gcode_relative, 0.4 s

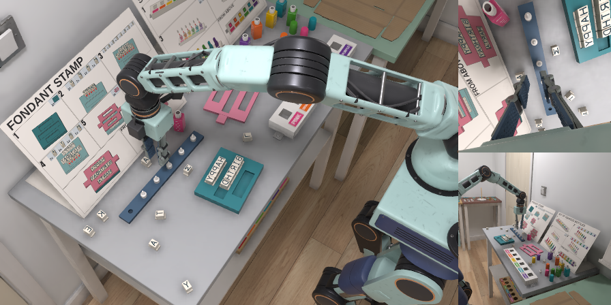R 602 242 79, -1 0 -100, -100 0 1, 26. Base. Camera 75 722 1156, 30 -45 -84, -83 -55 0

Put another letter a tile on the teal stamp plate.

G91 G1 X33.8 Y8.5 Z-12.7 A0.2 B-0.3 C-1.4 S26.1
